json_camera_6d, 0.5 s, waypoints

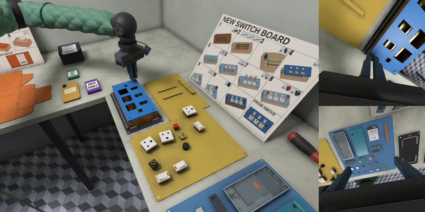R 265 152 191, 5 74 67, 42 59 -69, 110. L -111 -129 775, 6 74 67, -68 52 -52, 8. Base. Camera 489, -6 -74 -67
{"right": {"position": [0.265, 0.152, 0.191], "rotation": [0.904, -0.320, 0.282, 0.423, 0.591, -0.686], "gripper": 0.110}, "left": {"position": [-0.111, -0.129, 0.775], "rotation": [0.736, 0.424, -0.528, -0.675, 0.523, -0.520], "gripper": 0.008}, "base": [0.000, 0.000, 0.000]}

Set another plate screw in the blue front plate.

{"right": {"position": [0.265, 0.152, 0.192], "rotation": [0.904, -0.320, 0.282, 0.423, 0.591, -0.686], "gripper": 0.110}, "left": {"position": [-0.110, -0.126, 0.778], "rotation": [0.736, 0.424, -0.528, -0.675, 0.523, -0.520], "gripper": 0.000}, "base": [0.000, 0.000, 0.000]}
